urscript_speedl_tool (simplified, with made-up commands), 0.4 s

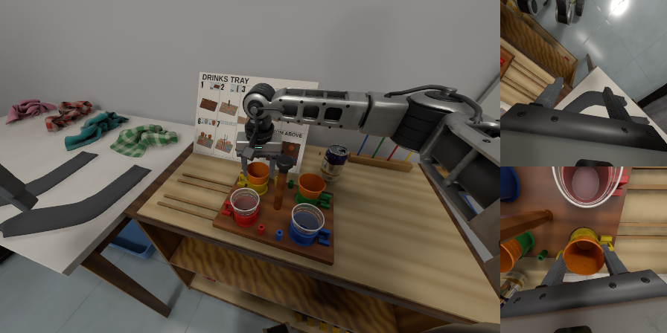R 23 354 379, 1 100 3, -100 1 7, 63. L -360 202 148, 0 100 0, -98 0 -22, 75. Base. Head -13 41. Camera 445, 0 66 75, 100 0 0

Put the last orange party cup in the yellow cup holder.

right: speedl(in_tool([0.000, -0.001, 0.001, 0.00, -0.01, 0.00]), a=5)
right: rq_move(75)
left: speedl(in_tool([0.000, 0.000, 0.000, 0.00, 0.00, 0.00]), a=5)
left: rq_move(82)
set_base([0.000, 0.000, 0.000])
set_head([0.00, 0.00])
